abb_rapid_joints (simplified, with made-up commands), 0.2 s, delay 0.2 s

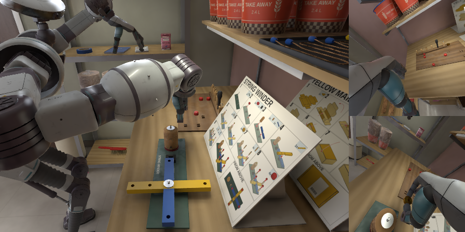R joints -20 90 54 109 117 -66 -48, 583 -470 1006, 1 0 -100, 48 88 1, 12, tips 24 35 133, 26 79 135, 9 56 78. L joints 148 38 -81 134 87 -97 96, 508 15 1203, 0 0 -100, -100 0 0, 119, tips 21 14 152, 30 -130 154, 6 -130 154. Torso joints 397. Camera 270 -1134 1406, 35 81 -47, 91 -41 -2
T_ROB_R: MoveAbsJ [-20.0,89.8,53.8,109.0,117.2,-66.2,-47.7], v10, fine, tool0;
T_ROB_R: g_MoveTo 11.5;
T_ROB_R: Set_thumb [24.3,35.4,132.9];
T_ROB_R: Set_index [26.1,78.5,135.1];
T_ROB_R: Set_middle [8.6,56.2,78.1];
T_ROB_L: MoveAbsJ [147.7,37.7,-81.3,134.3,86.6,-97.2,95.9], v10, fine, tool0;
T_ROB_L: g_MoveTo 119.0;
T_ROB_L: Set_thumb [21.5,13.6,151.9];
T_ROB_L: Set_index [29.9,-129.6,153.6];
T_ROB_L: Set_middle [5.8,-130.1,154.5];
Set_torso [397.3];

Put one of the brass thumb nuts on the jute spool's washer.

T_ROB_R: MoveAbsJ [-16.7,85.2,55.5,108.0,121.1,-79.6,-59.3], v150, fine, tool0;
T_ROB_R: g_MoveTo 0.0;
T_ROB_R: Set_thumb [24.5,40.9,131.2];
T_ROB_R: Set_index [27.1,72.3,132.7];
T_ROB_R: Set_middle [8.6,56.3,78.1];
